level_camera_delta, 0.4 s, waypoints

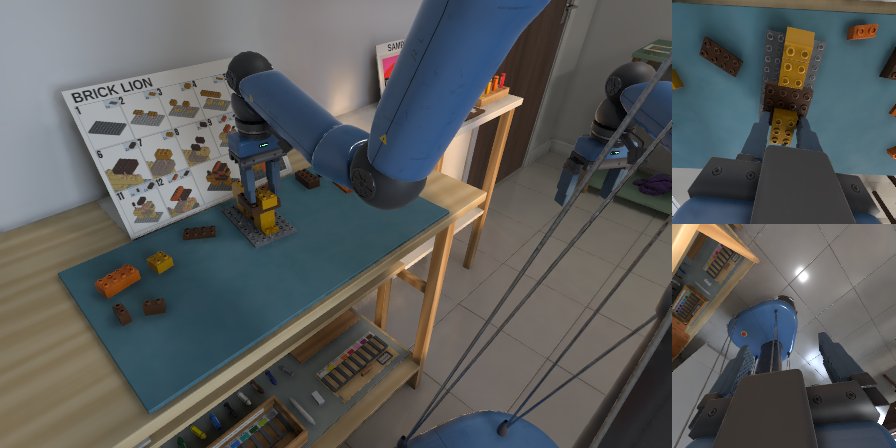R 510 447 736, 0 100 0, 98 0 21, 94. L -137 439 721, 0 100 0, 81 0 59, 40. Camera 539, 1 58 81, 100 -2 0

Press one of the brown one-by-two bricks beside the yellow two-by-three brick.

R500500500 L500490500
